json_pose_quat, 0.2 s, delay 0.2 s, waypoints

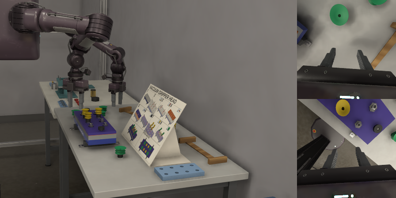R 287 -118 193, 0 0 -100, 71 -70 0, 47. L 583 234 101, 0 0 -100, 76 65 0, 56. Base. Camera -5 -1804 640, 35 91 -23, 94 -35 4
{"right": {"position": [0.287, -0.118, 0.193], "rotation": [0.000, 0.923, 0.385, 0.000], "gripper": 0.047}, "left": {"position": [0.583, 0.234, 0.101], "rotation": [0.002, -0.420, -0.908, 0.000], "gripper": 0.056}, "base": [0.000, 0.000, 0.000]}

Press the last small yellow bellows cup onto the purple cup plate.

{"right": {"position": [0.286, -0.118, 0.193], "rotation": [0.000, 0.923, 0.385, 0.002]}, "left": {"position": [0.596, 0.250, 0.093], "rotation": [0.002, -0.424, -0.906, 0.000]}}
